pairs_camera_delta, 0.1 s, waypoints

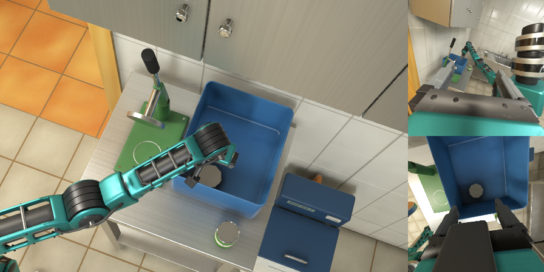R 24 48 1193, 3 19 98, 93 34 -10, 85. L -717 -138 831, 97 24 8, -17 86 -49, 94. Camera 1340, 7 -37 -92

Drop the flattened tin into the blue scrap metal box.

done
